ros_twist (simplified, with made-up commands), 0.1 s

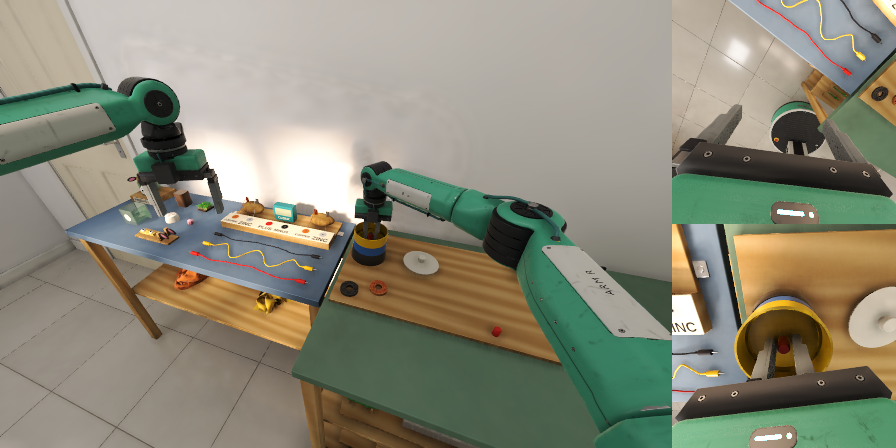R 786 -184 98, 1 0 -100, -26 -97 0, 23. L 632 262 315, 0 0 -100, 0 -100 0, 110. Base. Camera 145 -8 588, 82 -8 -56, -9 -100 0

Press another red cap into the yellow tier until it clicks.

right_twist: {linear: {x: 0.005, y: -0.006, z: 0.061}, angular: {x: 0.00, y: 0.00, z: 0.00}}
right_gripper: {position: 0.023}
left_twist: {linear: {x: 0.000, y: 0.000, z: 0.000}, angular: {x: 0.00, y: 0.00, z: 0.00}}
left_gripper: {position: 0.110}
cmd_vel: {linear: {x: 0.000, y: 0.000}, angular: {z: 0.00}}
